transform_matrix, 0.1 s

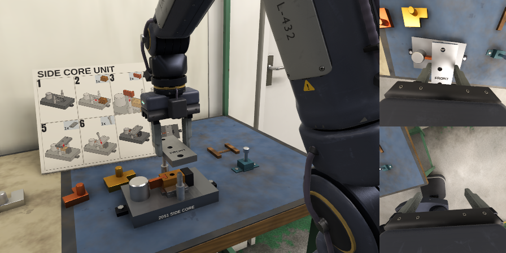R 394 -208 310, 0 0 -100, 0 -100 0, 110. L 388 363 125, 0 0 -100, 22 -98 0, 54. Base. Camera -128 448 363, 91 -22 -35, -24 -97 -3
right matrix: 1.000 -0.002 -0.002 0.394 -0.002 -1.000 0.000 -0.208 -0.002 0.000 -1.000 0.310; gripper: 0.110
left matrix: 0.976 0.220 0.004 0.388 0.220 -0.976 0.001 0.363 0.004 0.000 -1.000 0.125; gripper: 0.054
base: 0.000 0.000 0.000

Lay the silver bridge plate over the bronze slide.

right matrix: 1.000 -0.002 -0.002 0.393 -0.002 -1.000 0.000 -0.208 -0.002 0.000 -1.000 0.310
left matrix: 0.981 0.194 0.002 0.385 0.194 -0.981 0.001 0.367 0.002 0.000 -1.000 0.117; gripper: 0.044
